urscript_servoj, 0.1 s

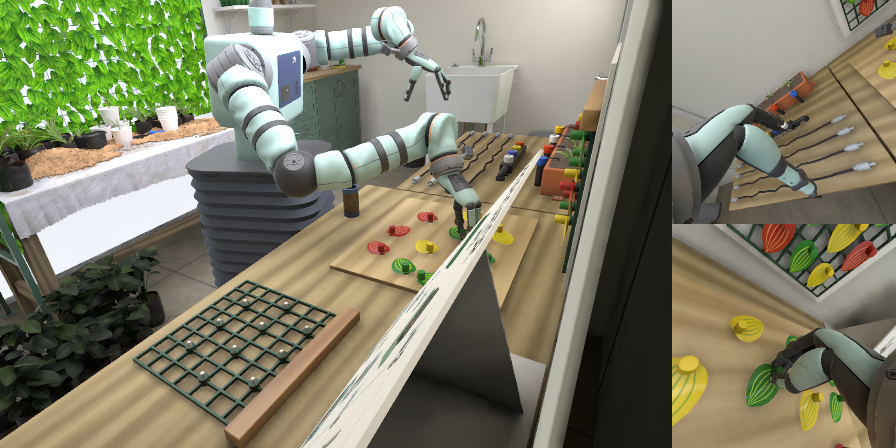R joints 40 43 -25 89 58 -123 124, 558 -370 27, 0 0 -100, 52 -86 0, 5, tips 13 30 104, 20 47 105, 5 49 105. L joints 93 36 -64 111 101 -122 131, 468 -3 224, 0 0 -100, -100 0 0, 81, tips 13 10 103, 18 -89 104, 3 -90 105. Torso joints 259. Camera 500 -1109 412, -24 86 -45, 97 23 -7
servoj([0.7030, 0.7540, -0.4288, 1.5592, 1.0168, -2.1539, 2.1608]) # right
rq_move(239) # right
set_thumb([0.013, 0.030, 0.104]) # right
set_index([0.020, 0.047, 0.105]) # right
set_middle([0.005, 0.049, 0.105]) # right
servoj([1.6294, 0.6284, -1.1129, 1.9321, 1.7556, -2.1351, 2.2883]) # left
rq_move(0) # left
set_thumb([0.013, 0.010, 0.103]) # left
set_index([0.018, -0.089, 0.104]) # left
set_middle([0.003, -0.090, 0.105]) # left
set_torso([0.259])

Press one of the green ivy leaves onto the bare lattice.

servoj([0.7044, 0.7588, -0.4160, 1.5751, 1.0350, -2.1751, 2.1577]) # right
rq_move(255) # right
set_thumb([0.015, 0.041, 0.101]) # right
set_index([0.019, 0.041, 0.103]) # right
set_middle([0.004, 0.043, 0.102]) # right
